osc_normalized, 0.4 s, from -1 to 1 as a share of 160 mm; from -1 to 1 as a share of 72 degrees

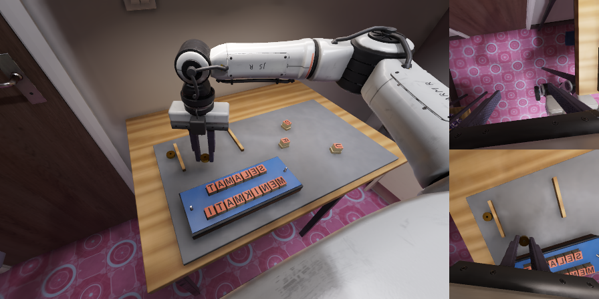R 469 -125 70, 0 0 -100, -47 -88 -1, 26. L 350 330 140, 0 0 -100, 0 -100 0, 128. Base. Head -25 47. Camera 142 -34 458, 62 -29 -73, -42 -91 0

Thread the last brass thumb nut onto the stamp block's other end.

[-0.141, -0.208, 0.086, 0.001, -0.028, 0.569, 0.98, 0.000, 0.000, 0.000, 0.000, 0.000, 0.000, -1.00, 0.000, 0.000, 0.000, 0.000, 0.000]
